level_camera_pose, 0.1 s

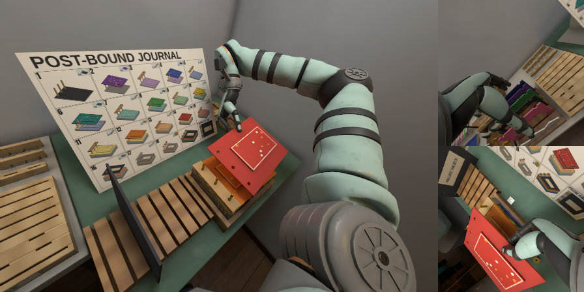R 111 256 337, 53 22 -82, -33 94 4, 0, tips 14 36 104, 15 46 105, 5 44 104. L -386 180 -73, 0 100 0, 68 0 -73, 81, tips 13 10 103, 18 -89 104, 3 -90 105. Base. Head -44 31. Camera 413, 16 69 71, 98 -22 0
R528564334553522418467594504000t500500500i500500500m500500500 L404545232500600500568500427081t500500500i500500500m500500500 B500500500 E500500

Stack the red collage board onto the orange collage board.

R529567335549517414477597506000t503521489i502486494m500493497
